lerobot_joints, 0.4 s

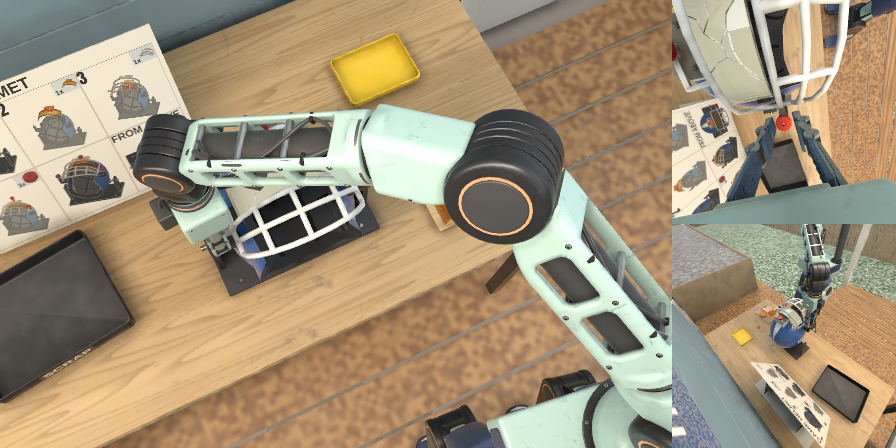R joints -28 54 35 69 -30 65 -39, 459 448 1000, 0 0 -100, -98 -21 0, 32. Torso joints 434. Base. Camera 115 367 1976, 30 -9 -95, -29 -96 0
{"j1.pos": -27.5, "j2.pos": 53.9, "j3.pos": 34.6, "j4.pos": 69.3, "j5.pos": -30.2, "j6.pos": 65.3, "j7.pos": -39.1, "grip.pos": 23, "t1.pos": 433.7, "forward.pos": 0.0, "left.pos": 0.0, "turn_left.pos": 0.0}

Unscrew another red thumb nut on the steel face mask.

{"j1.pos": -33.4, "j2.pos": 51.2, "j3.pos": 23.1, "j4.pos": 69.2, "j5.pos": -20.1, "j6.pos": 63.1, "j7.pos": 8.1, "grip.pos": 0, "t1.pos": 433.7, "forward.pos": 0.1, "left.pos": -0.2, "turn_left.pos": 0.0}
